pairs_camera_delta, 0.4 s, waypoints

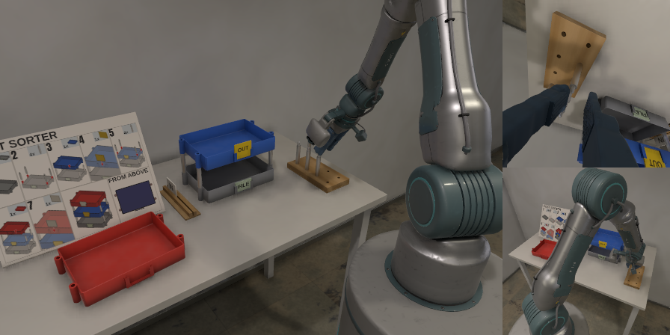R 214 -57 1212, -33 59 74, -75 31 -59, 25. Camera 1465, 0 -87 -49

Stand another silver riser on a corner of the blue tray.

position x=+10 y=+2 z=+4 rotation rx=+0.6 ry=+3.1 rz=+1.7
